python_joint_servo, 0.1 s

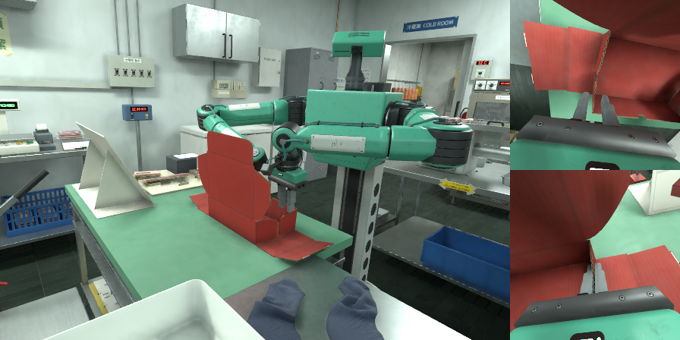R joints 84 44 -110 124 -160 81 -74, 591 -197 43, 77 -13 -63, -17 -99 -1, 2. L joints 88 26 -91 95 95 -89 59, 566 63 97, -13 -3 -99, -16 -99 5, 24. Torso joints 621. Base. Camera 1260 537 427, -73 -63 -26, -66 75 4
right.servo_j([1.464, 0.775, -1.924, 2.163, -2.795, 1.414, -1.294])
right.gripper.move(0.002)
left.servo_j([1.536, 0.455, -1.592, 1.658, 1.665, -1.555, 1.038])
left.gripper.move(0.024)
torso.move(0.621)
base.move(0.000, 0.000, 0.000)

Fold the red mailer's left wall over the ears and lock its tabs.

right.servo_j([1.451, 0.770, -1.934, 2.154, -2.831, 1.421, -1.278])
right.gripper.move(0.000)
left.servo_j([1.528, 0.539, -1.559, 1.705, 1.635, -1.495, 1.002])
left.gripper.move(0.000)
